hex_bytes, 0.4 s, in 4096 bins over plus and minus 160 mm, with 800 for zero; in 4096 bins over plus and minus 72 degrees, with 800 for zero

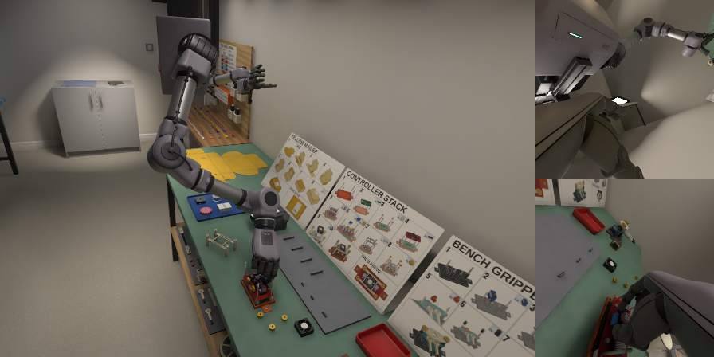R 39 667 705, -17 98 -13, 29 -7 -96, 12, tips 15 28 124, 22 65 125, 5 44 74, -11 40 66, -27 38 59. L 20 230 1456, 87 -18 -46, 49 39 78, 96, tips 15 12 123, 26 -105 124, 5 -106 125, -16 -106 122, -40 -102 103. Base. Camera 727, 3 44 90, 100 -7 0

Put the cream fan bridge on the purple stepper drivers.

79A82960F800800800E0D800800800800800800800800800800800800800800800800800800800800800000800800800800800800800800800800800800800800800800800800
